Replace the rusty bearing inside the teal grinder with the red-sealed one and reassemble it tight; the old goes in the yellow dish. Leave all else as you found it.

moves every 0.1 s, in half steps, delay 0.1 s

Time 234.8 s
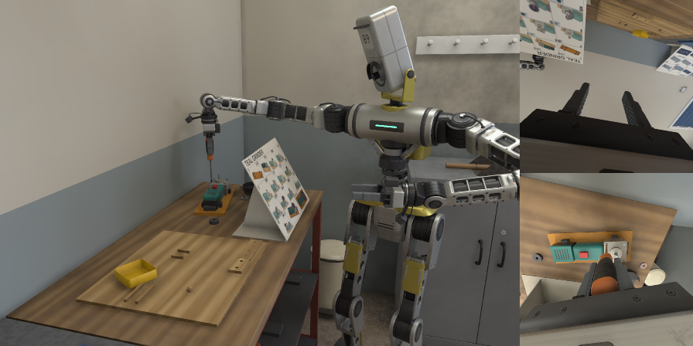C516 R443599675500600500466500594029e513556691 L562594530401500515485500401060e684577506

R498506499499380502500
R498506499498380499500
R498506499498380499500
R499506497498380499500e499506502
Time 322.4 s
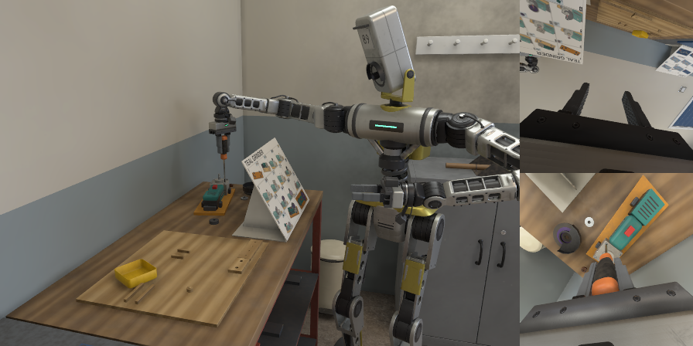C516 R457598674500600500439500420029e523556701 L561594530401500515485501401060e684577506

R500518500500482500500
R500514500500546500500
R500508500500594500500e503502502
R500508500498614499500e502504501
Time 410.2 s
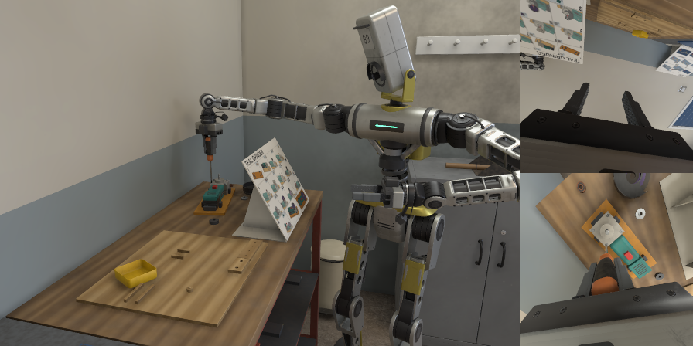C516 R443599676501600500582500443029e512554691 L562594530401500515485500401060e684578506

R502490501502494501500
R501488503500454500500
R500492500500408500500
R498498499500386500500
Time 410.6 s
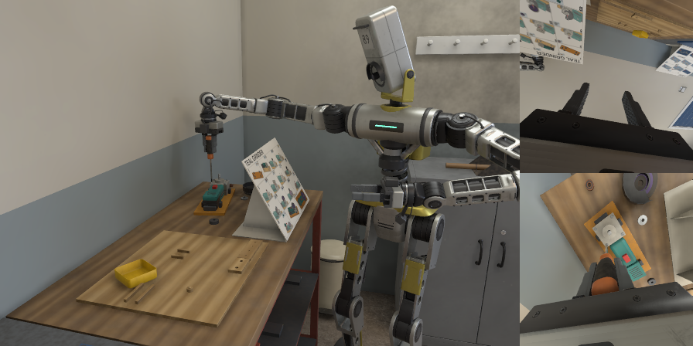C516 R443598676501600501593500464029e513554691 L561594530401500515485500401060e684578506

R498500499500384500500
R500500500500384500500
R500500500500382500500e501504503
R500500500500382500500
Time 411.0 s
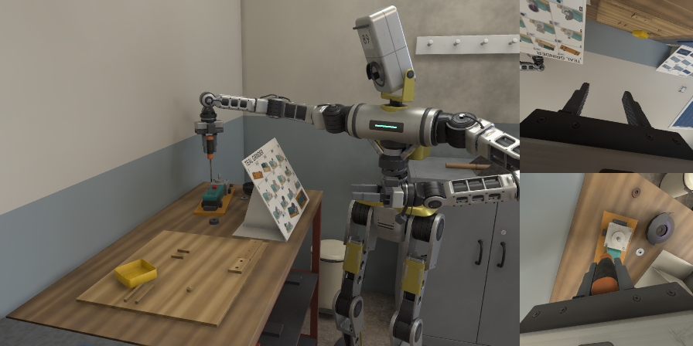C516 R443598676500600501582500558029e513554691 L561594530401500515485500401060e684578506

R500500500500382500500
R500500500500384500500
R500498500500384500500
R500498500500382500500
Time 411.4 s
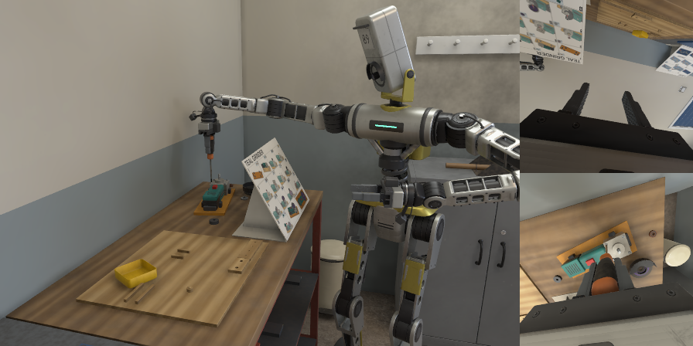C516 R443598676499600500519500598029e513554691 L561594530401500515485500401060e684578506

R500500500500382500500
R500500500500382500500
R500500500500382500500e497506501
R500500500500384500500
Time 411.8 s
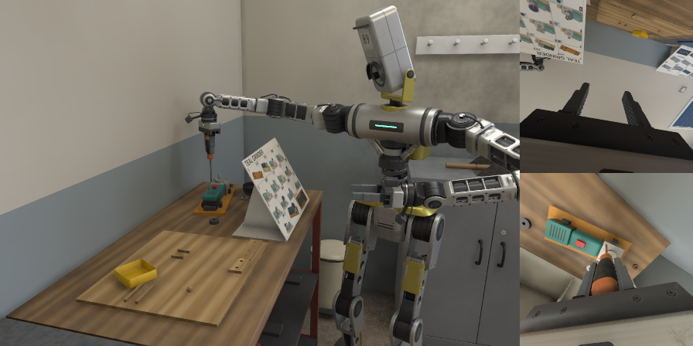C516 R443598676499600500436500577029e513553691 L561594530401500515485500401060e684578506

R500498500500384500500
R502500501500382500500
R500500500500382500500
R500500500501382498500
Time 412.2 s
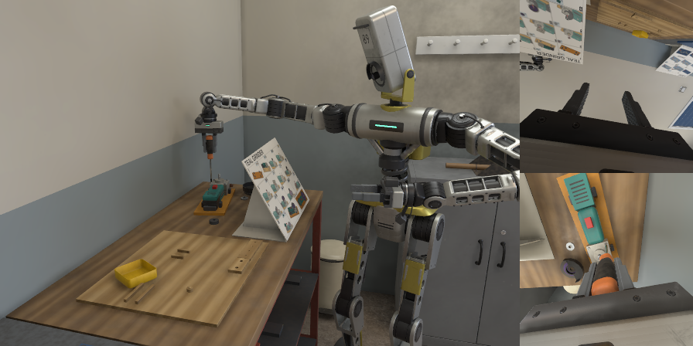C516 R443598676499600499400499501029e513554691 L561594530401500515485500401060e684577506

R500500500501382498500
R501498498500382500500
R501500498500392500500
R500510500500432500500
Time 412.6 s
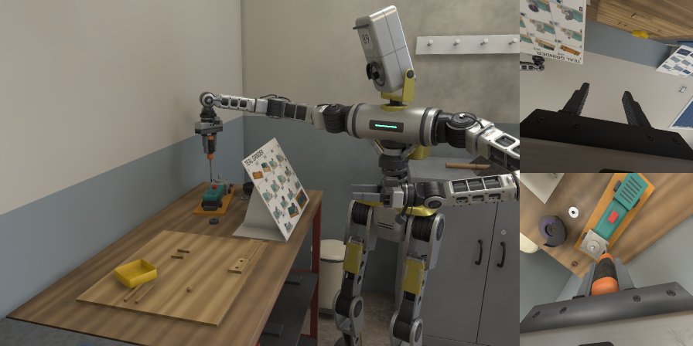C516 R443598676500600500442500418029e513554691 L561594530401500515485500401060e684577506

R500518500500482500500
R500512500500544500500
R500508500500592500500e501508503
R499508502501614498500
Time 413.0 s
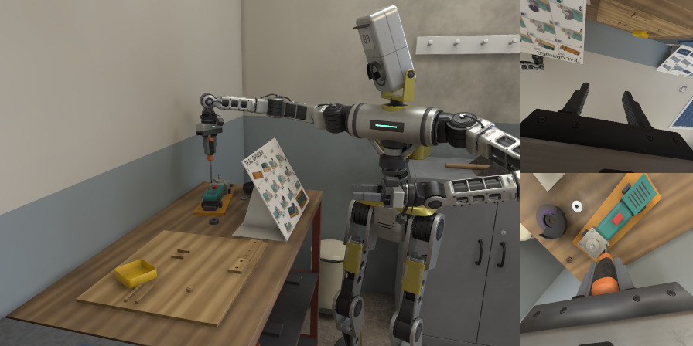C516 R443599676500600499425500434029e513554691 L562594530401500515485501401060e684578506

R497508501501618498500
R499508502500620500500
R500508500500620500500
R497508501500620500500
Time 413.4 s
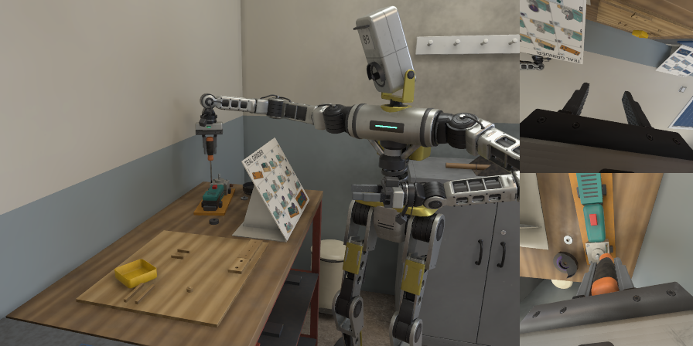C516 R443599676500600499401500515029e513554691 L562594530401500515485500401060e684578506

R497508501500620500500
R497508501500620500500
R497508501500620500500
R497508501500620500500
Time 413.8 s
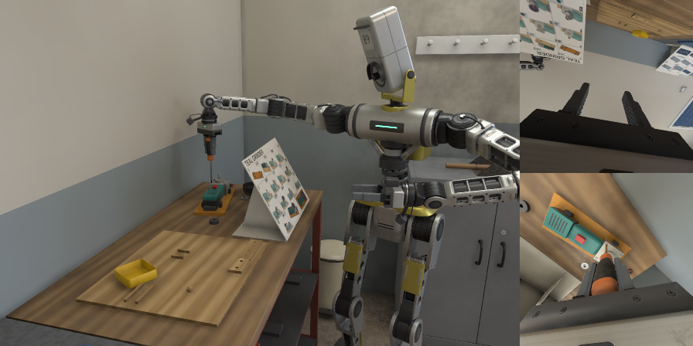C516 R443599676499600499448500586029e513553691 L562594530401500515485500401060e684578506

R497508501502620501500e502506504
R497508501502618501500
R497508501502618501500
R499508502500620500500
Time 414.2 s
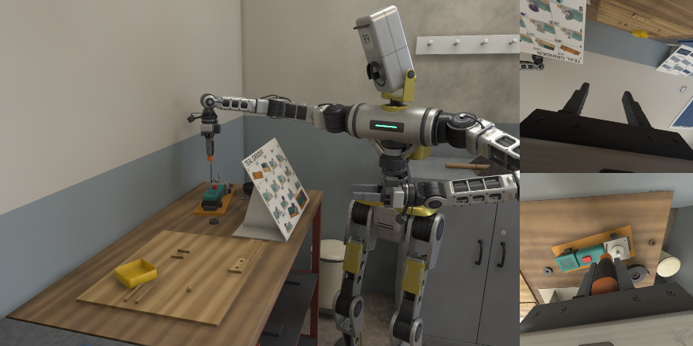C516 R443599676499600500532500595029e513554691 L562594530401500515485500401060e684578506

R499508502500620500500
R499508502501620498500
R497508501503620499500
R499508502503620499500
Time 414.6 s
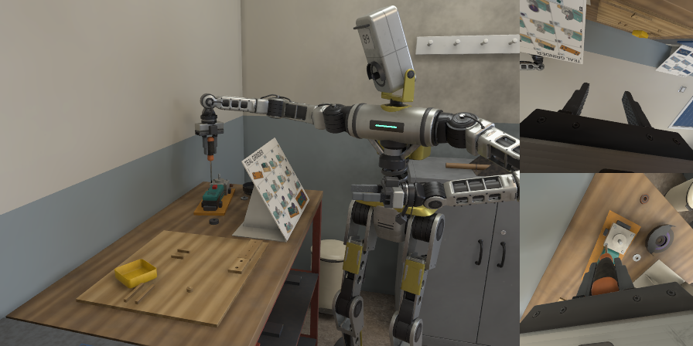C516 R443599675500600501593500536029e513554691 L562594530401500515485501401060e684578506

R499508502500620500500
R499508502500620500500
R499508502501612498500
R499508502501570498500
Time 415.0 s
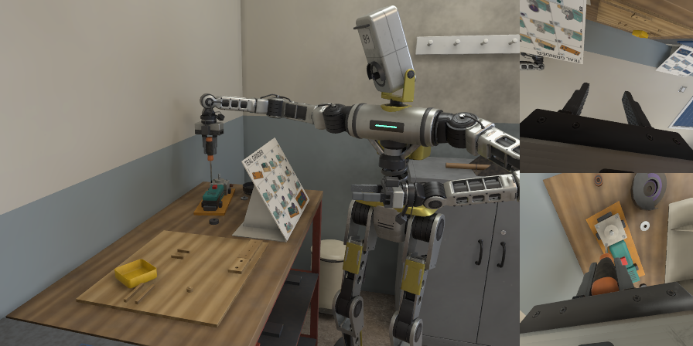C516 R443599676500600500592500461029e513553691 L562594530401500515485500401060e684578506

R499508502501526498500
hold
hold
R499498502
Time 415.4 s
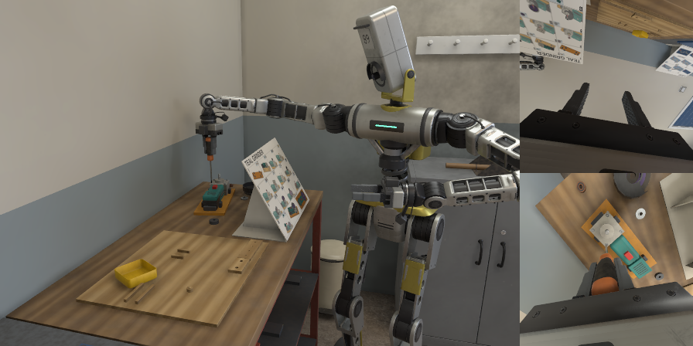C516 R443599676500600500582500443029e513553691 L562594530401500515485501401060e684578506

R499490502503494499500
R501488503502454501500e499504502
R500494500500408500500e502506501
R501498498500388500500
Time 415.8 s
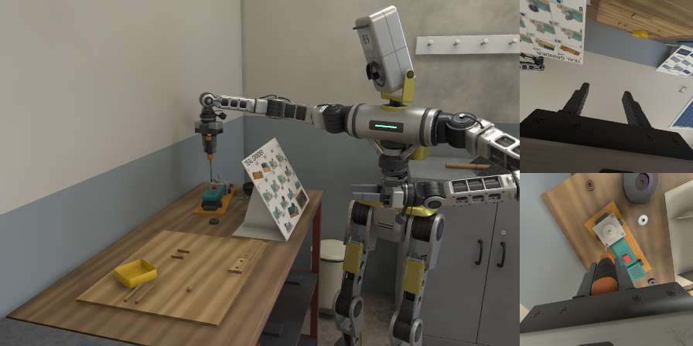C516 R443598676500600501593500464029e512554691 L561594530401500515485500401060e684578506

R498500499500384500500
R500500500500382500500
R500500500500382500500
R500500500500382500500
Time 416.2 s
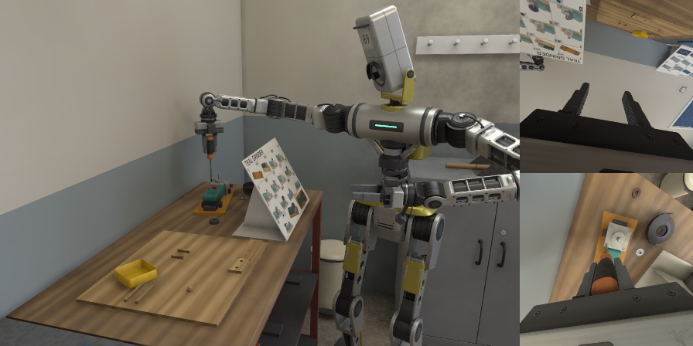C516 R443598676500600501582500558029e513554691 L561594530401500515485500401060e684577506

R500498500500384500500
R500498500500384500500
R500500500500382500500e499506502
R500500500500382500500
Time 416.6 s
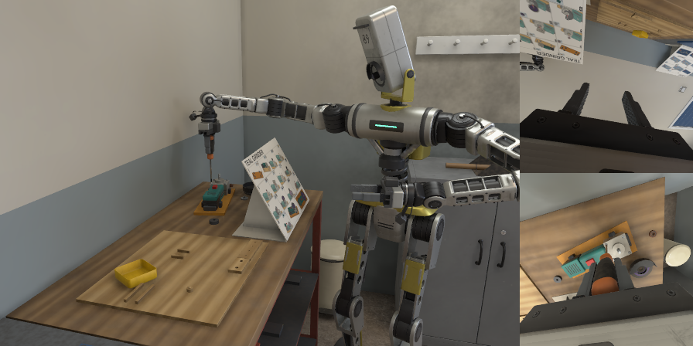C516 R443598676499600501508500600029e513554691 L561594530401500515485501401060e684578506

R500500500500382500500
R500500500500382500500
R500498500500384500500
R500500500500384500500
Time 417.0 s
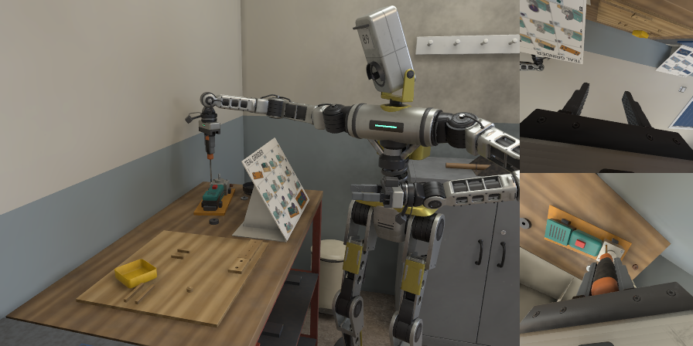C516 R443598676499600500436500577029e513554691 L561594530401500515485500401060e684578506

R500500500500382500500
R500500500500382500500
R501500498501382498500
R501500498501382498500
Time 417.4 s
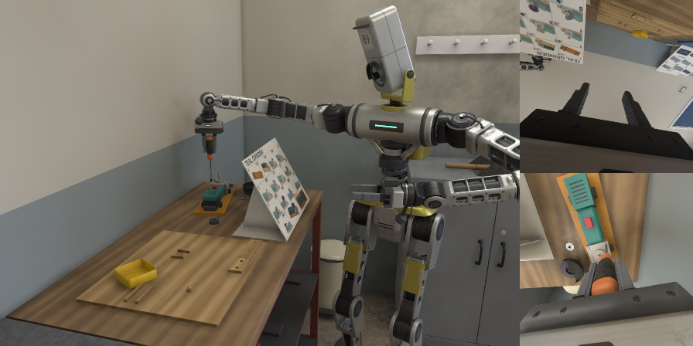C516 R443598676500600499401500490029e513553691 L561594530401500515485500401060e684578506

R500500500500382500500
R502498501500384500500e497506501
R502500501500392500500
R500510500500430500500
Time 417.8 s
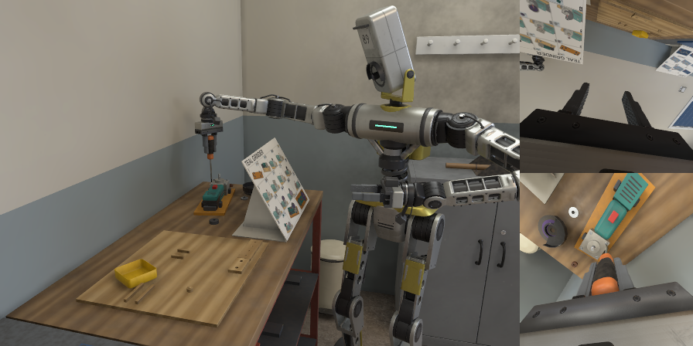C516 R443598676500600499442500419029e513554691 L561594530401500515485500401060e684578506

R500520500501482498500
R500514500500544500500
R500510500500592500500
R497510501499614497500
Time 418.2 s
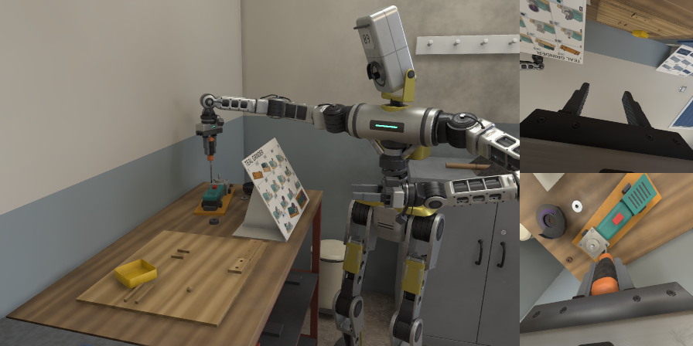C516 R443599676500600499425499434029e513554691 L562594530401500515485500401060e684578506

R497510501501618498500
R498510499500618500500
R500510500500618500500
R497510501500618500500
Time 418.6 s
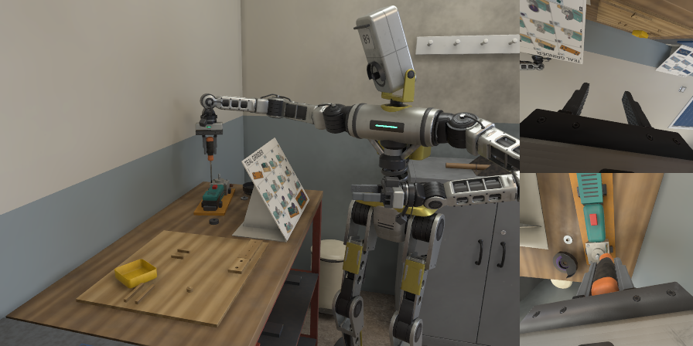C516 R443599676499600499401500514029e513553692 L562594530401500515485500401060e684578506

R497510501500618500500e501506503
R497510501500620500500
R497510501500620500500
R497510501500620500500
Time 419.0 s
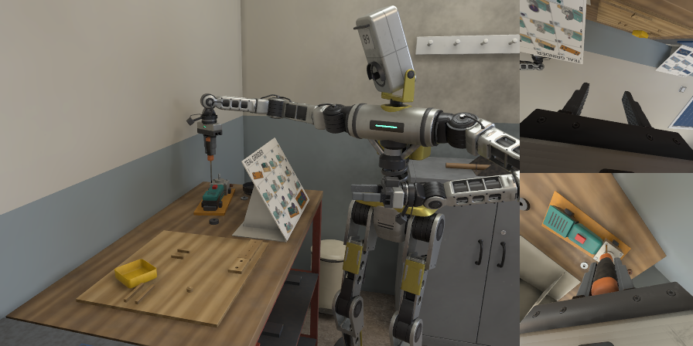C516 R443599676499600499446500584029e513554692 L562594530401500515485501401060e684578506

R497510501500620500500
R497510501500620500500
R497510501500614500500
R497510501503574499500
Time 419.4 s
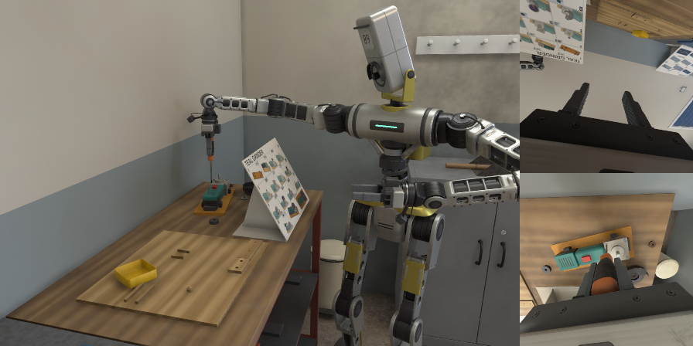C516 R443599676499600500518500598029e513553692 L562594530401500515485500401060e684578506

hold
hold
R498510503500508500500
hold
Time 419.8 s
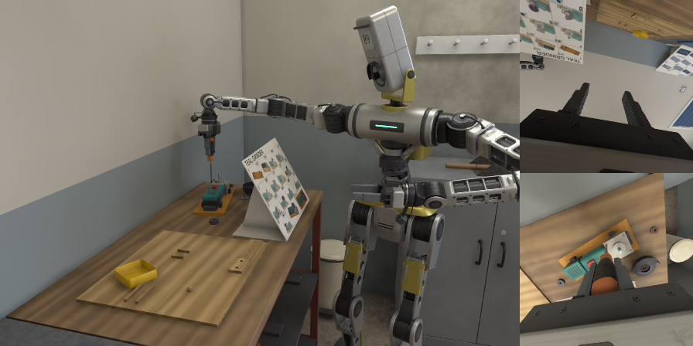C516 R443599675499600500537500593029e513553692 L562594530401500515485500401060e684578506

hold
R497508501501532498500
R497508501501556498500
R499508502502566501500
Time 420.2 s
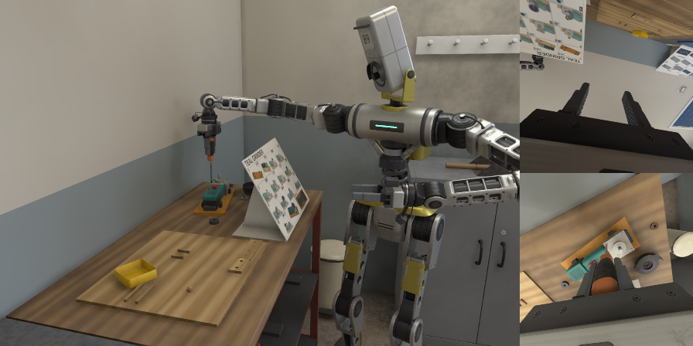C516 R443599675499600500548500588029e513553691 L562594530401500515485500401060e684578506

R499508502502564501500
R498508503500544500500
R498508503501522498500
hold
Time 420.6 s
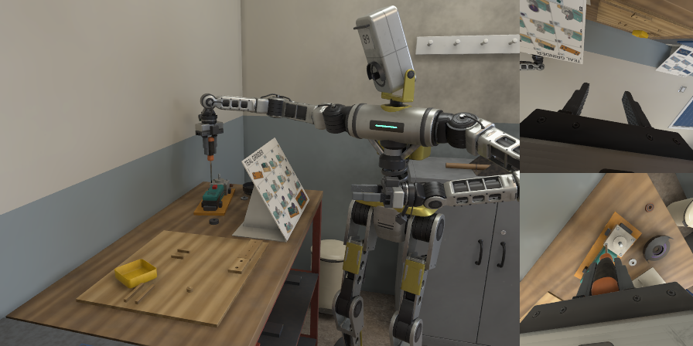C516 R443599676499600500573500568029e513553691 L562594530401500515485500401060e684578506

hold
hold
Re499512502
hold
Re497512501
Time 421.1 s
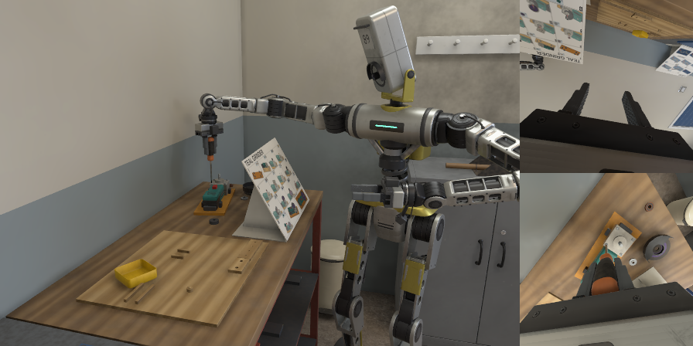C516 R443599675499600501574500568029e513555691 L562594530401500515485500401060e684578506

hold
Re500514500
Re499514502
Re500514500
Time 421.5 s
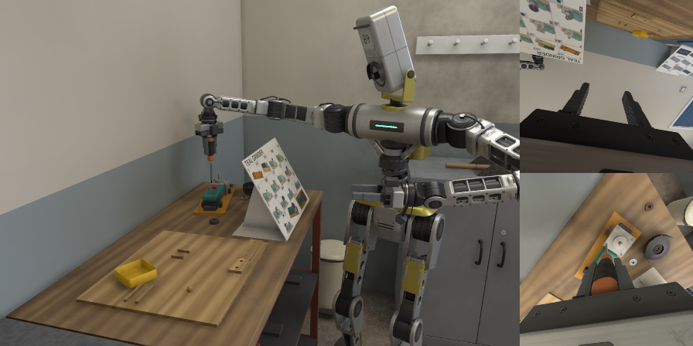C516 R443599676499600501574500568029e513556691 L562594530401500515485500401060e684578506

Re498520499
hold
Re498512499 Le499502502
R498508503500508500500
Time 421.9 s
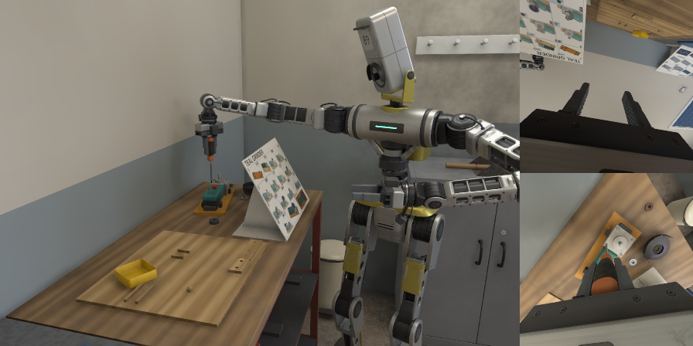C516 R443599675499600501574500568029e512559691 L562594530401500515485501401060e684578506

hold
Re500510500 Le500498500
hold
hold
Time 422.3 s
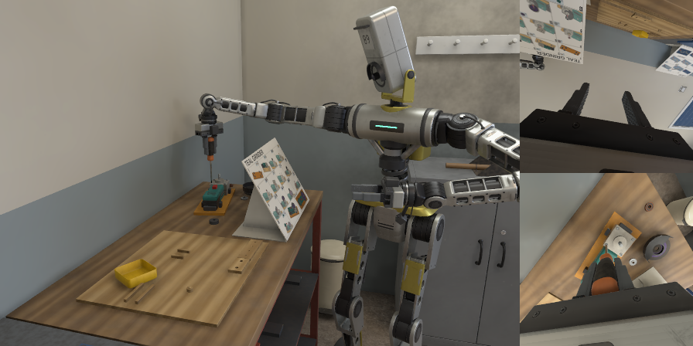C516 R443599675499600501574500568029e512560690 L562594530401500515485500401060e684578506

hold
R498508503500490500500 L497500501500500500495
R498506503500476500500
R499498502500480500500
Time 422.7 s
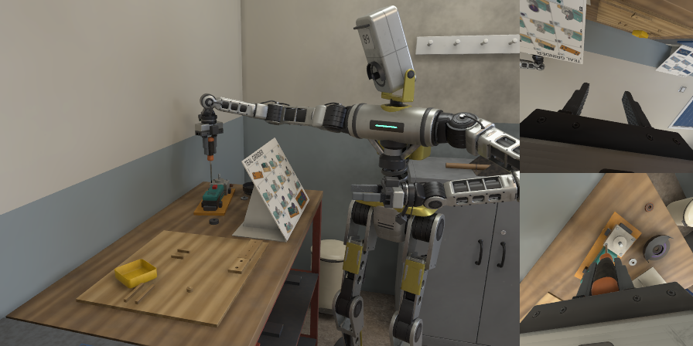C516 R443599675500600501571500570029e512560690 L562594530401500515485501401059e684578506

R499486502502492501500 L500500500
R500464500502492501500
R504446493500484500500
R510438471500474500500
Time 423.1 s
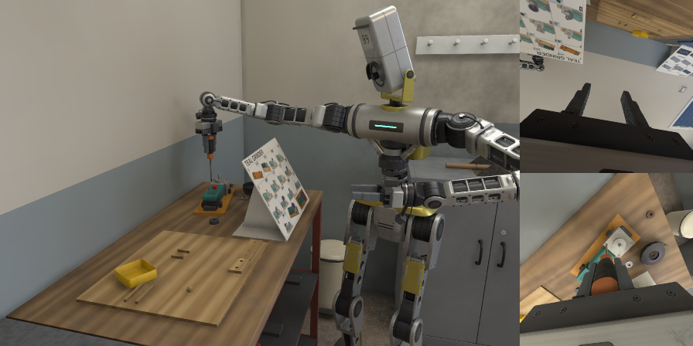C516 R443594676499600501562500579029e511559689 L561594530401500515485500401055e684578506

R517440444500464500500
R529460412500462500500
R539484389500462500500
R543498380501462498500
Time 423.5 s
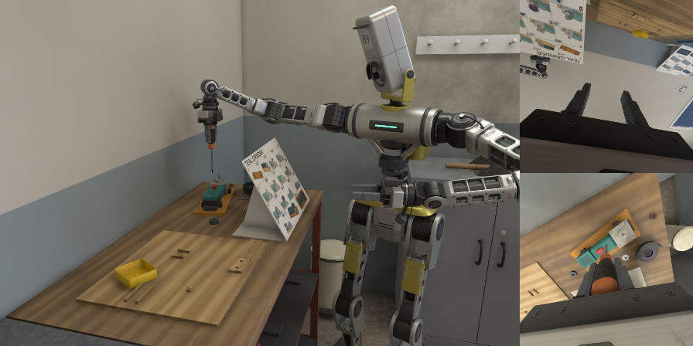C516 R448584661499600501540500592029e509558687 L561594530401500515485500401055e684578506

R541502379499462497500
R542502377498462499500
R542502377498462499500
R541500376498462499500
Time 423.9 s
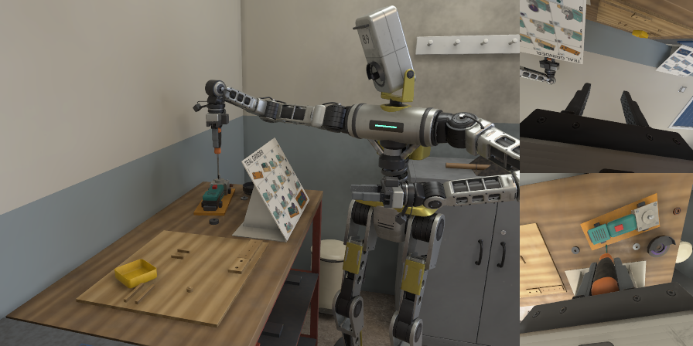C516 R457584635498600501512499599029e505555681 L561594530401500515485500401055e684578506

R538500377498462499500e471476443
R534496376498460499500e468472431
R527492374500460500500e471468421
R521490373500462500500
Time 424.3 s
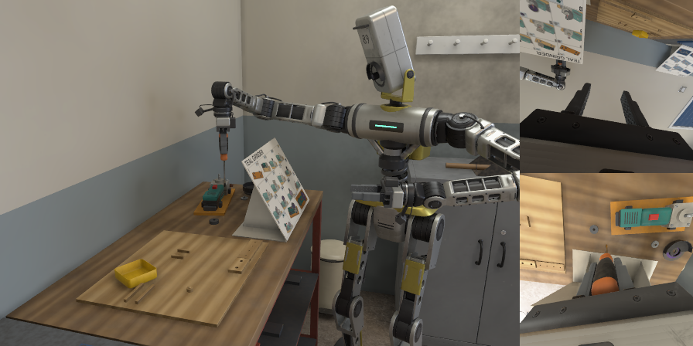C516 R464584612499600500486499599029e500551671 L561594530401500515485500401055e684578506

R514486373498462499500
R511486373498462499500
R510486375499462502500
R525488378499462502500
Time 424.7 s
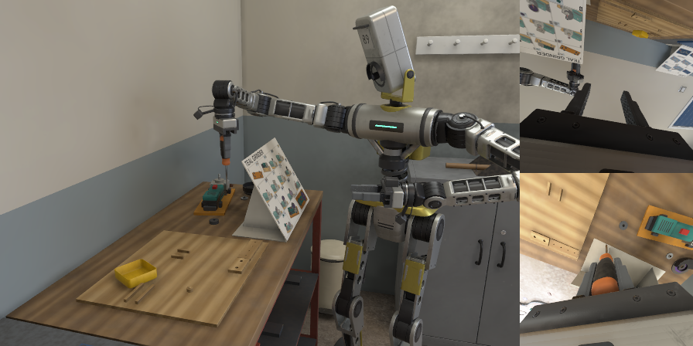C516 R468581581500600500455500589029e495544642 L561594530401500515485500401055e684578506

R547492388499462502500
R573494404499460502500
R595496421498460499500
R608500434498462499500
